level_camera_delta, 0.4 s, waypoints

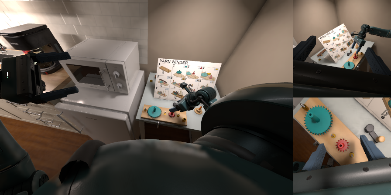R 176 482 355, -34 87 36, 70 -2 71, 77. L -223 161 238, 89 7 44, 39 38 -84, 110. Base. Head -28 49. Camera 1421, 0 75 66, 100 0 0

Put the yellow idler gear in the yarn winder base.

R645506537497482472500 L500500500 B500500500
